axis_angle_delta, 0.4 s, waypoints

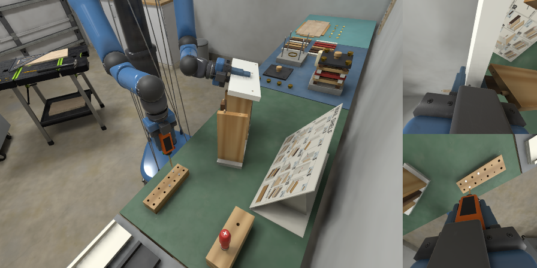R 610 -156 1022, 0 0 -100, 11 -99 0, 46. L 576 215 1136, 62 75 -21, -8 -20 -98, 22. Base. Camera 1136 -266 1557, -64 31 -70, 49 87 -7

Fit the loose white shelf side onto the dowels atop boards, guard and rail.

right position: -0.1 0.0 0.1; gripper: 3.7
left position: 1.9 -3.9 -1.9; rotation: 0.79 -0.38 -0.48 12.7; gripper: 0.0
base: 0.0 0.0 0.0
